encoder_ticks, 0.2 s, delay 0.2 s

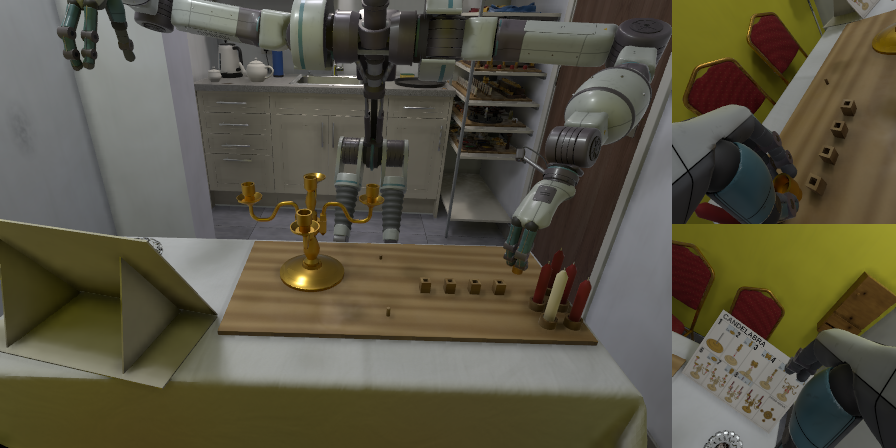R joints 33 97 14 114 89 -73 26, 605 -509 485, 0 0 -100, 100 0 0, 119, tips 21 -14 152, 30 130 154, 6 130 155. L joints 122 79 -120 116 71 -31 13, 621 377 108, 0 0 -100, -86 51 0, 17, tips 22 -39 153, 34 -75 155, 9 -76 154. Torso joints 454. Base. Camera 1419 96 565, -88 -14 -46, -16 99 1
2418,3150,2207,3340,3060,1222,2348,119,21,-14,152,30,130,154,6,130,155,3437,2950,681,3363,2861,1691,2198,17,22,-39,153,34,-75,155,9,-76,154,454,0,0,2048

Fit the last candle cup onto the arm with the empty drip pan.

2416,3150,2206,3340,3059,1224,2348,119,21,-14,152,30,130,154,6,130,155,3483,2933,746,3514,2694,1503,2554,2,24,-65,144,31,-63,150,9,-64,148,454,0,0,2048
